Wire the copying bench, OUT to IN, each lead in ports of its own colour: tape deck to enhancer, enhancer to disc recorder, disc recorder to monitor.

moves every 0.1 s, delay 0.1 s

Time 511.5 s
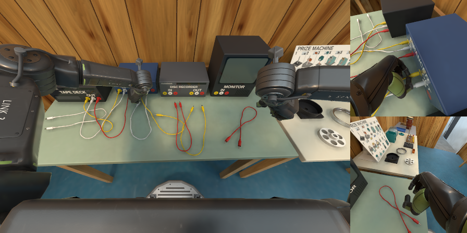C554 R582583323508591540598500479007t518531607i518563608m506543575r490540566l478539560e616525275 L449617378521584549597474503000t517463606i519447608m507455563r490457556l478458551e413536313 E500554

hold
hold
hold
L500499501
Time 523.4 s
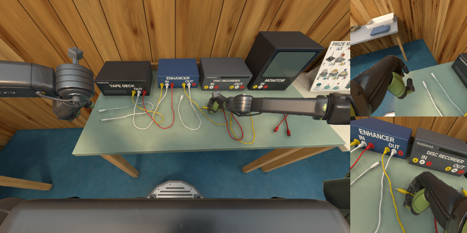C554 R541624355460591507517500599000t518535606i519554608m506543574r490540566l478539560e612547286 L412582325493591540598499518007t517469606i518437608m506456574r490460566l478461560e378515277 E500554

Rt501505498i501495497
R500495499t500504499i501496498m500500497r500500497l501501497
R500490499t500502500i500498500m500500497r500500497l501500497
R500486499m500500497e501489499 Le500500500
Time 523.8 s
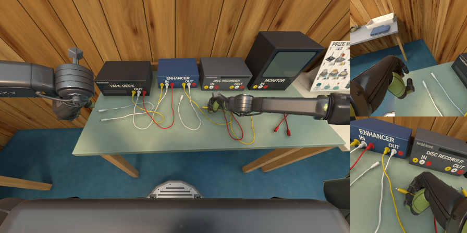C554 R541622355460591507517500599000t518536606i519553607m506544571r490540562l479540556e612546286 L412582325493591540598499518007t517469606i518437608m506456574r490460566l478461560e378515277 E500554

R500485499m500500497r500501498l500501498
R500490499
Rl500501500
hold
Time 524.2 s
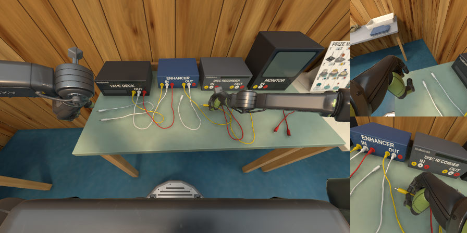C554 R541618355460591507517500599000t518536606i519553608m507544568r490541560l479540554e612543286 L412582325493591540598499518007t517469606i518437608m506456574r490460566l478461560e378515277 E500554

hold
hold
hold
R500487500500502500500t500504498i500497498
R500477501499504501500i501496498m500500499r500501499l500500499
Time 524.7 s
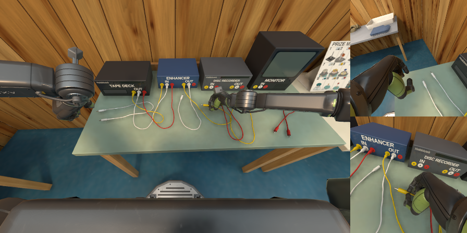C554 R541618355460591507517500598000t518536606i519553608m507544568r490541560l479540554e612542285 L412582325493591540598499518007t517469606i518437608m506456574r490460566l478461560e378515277 E500554

R500480503498509501500m500501498r500501498
R500489505498515501500l500501498
R500495506497518502500m500501498
R500498507497518503500
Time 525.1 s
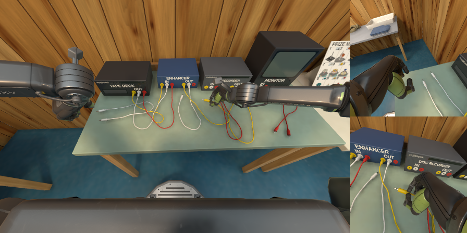C554 R541611357460591512534503594000t517536606i519553608m507545566r490542558l478541553e611540288 L412582325493591540598499518007t517469606i518437608m506456574r490460566l478461560e378515278 E500554

R500499507498518503500
R500500506498518502500e489499512
R500499506498518502500e487498513
R500499506498518503500
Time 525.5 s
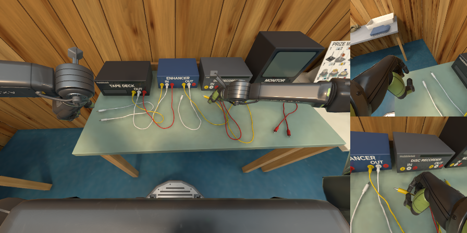C554 R542611361460590519558508581000t517536606i519553608m507545565r490542558l478541552e606540293 L412582325493591540598500518007t517469606i518437608m506456574r490460566l478461560e378515277 E500554

R500499506498518503500
R500499506498518503500
R500499506499518503500
R500499506499518503500
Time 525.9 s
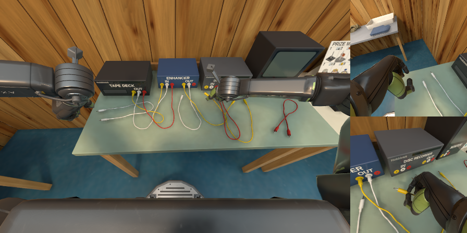C554 R542611364463589528578514561000t517536606i519553608m507545565r490542558l478541552e601541298 L412582325493591540598499518007t517469606i518437608m506456574r490460566l478461560e378515277 E500554

R500499506499518503500
R500499506499518503500
R500499507500518504500
R500499507500518504500
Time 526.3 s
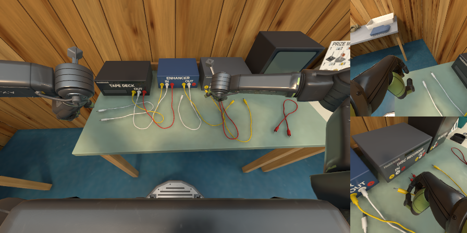C554 R542611368467587537591518537000t517536606i519553608m507545565r490542558l478541552e595543302 L412582325493591540598499518007t517469606i518437608m506456574r490460566l478461560e379515277 E500554

R500499506500518503500
R500500506500518503500
R500504509501517504500
R500508512501516503500
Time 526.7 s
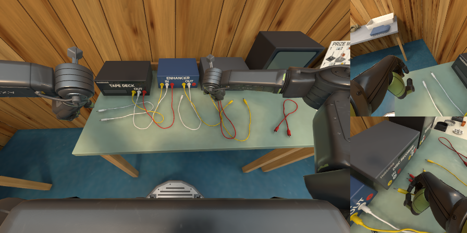C554 R542611372474586545597523511000t517536606i519553608m507545565r490542558l478541552e588545306 L412582325493591540598499518007t517469606i518437608m506456574r490460566l478461560e379515277 E500554

R501514513501511502500
R501517512
R501512507500501500500
hold
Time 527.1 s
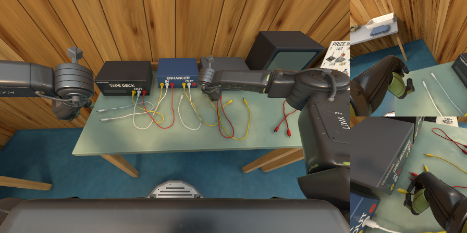C554 R543618377478585549597526498000t517536606i519553608m507545565r490542558l478541552e583549308 L412582325493591540598499518007t517469606i518437608m506456574r490460566l478461560e379515277 E500554

hold
hold
hold
R501499499497501500500
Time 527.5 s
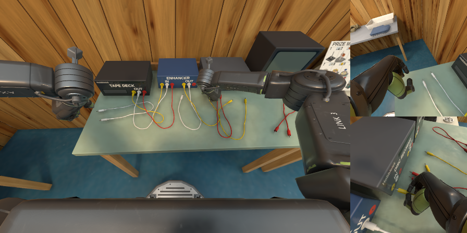C554 R543618378479585549597526498000t517536606i519553608m507545565r490542558l478541552e583549309 L412582325493591540598499518007t517469606i518437608m506456574r490460566l478461560e379515277 E500554

R501500499494503500500
R501500499494503500500
R501500499494503500500
R501499501496502500500
